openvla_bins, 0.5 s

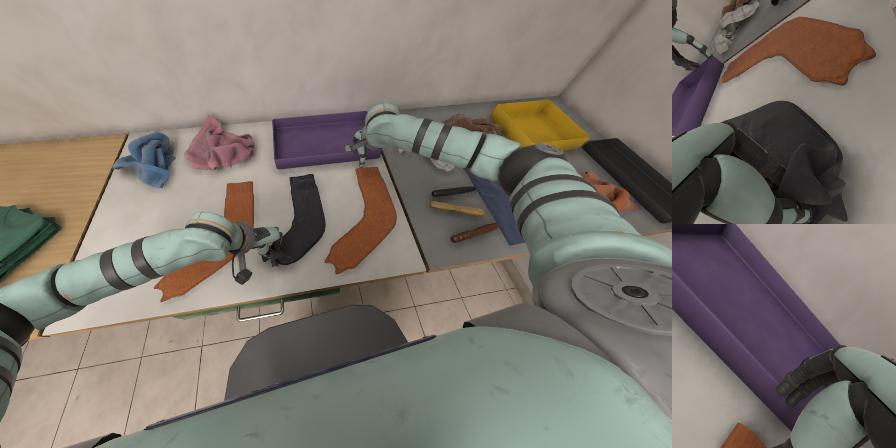R 72 -209 698, -2 50 86, -18 -85 49, 49, tips 13 9 104, 18 70 105, 3 70 106. L -160 70 572, -8 55 83, -66 59 -46, 1, tips 12 -27 105, 18 -41 105, 3 -41 106. Base. Head -15 55. Camera 1397, 2 -50 -86

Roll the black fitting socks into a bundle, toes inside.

128 128 128 128 128 128 153 128 128 128 128 128 128 128 128 128 138 104 124 107 106 124 0 128 128 128 128 128 128 128 128 128 128 128 128 128 128
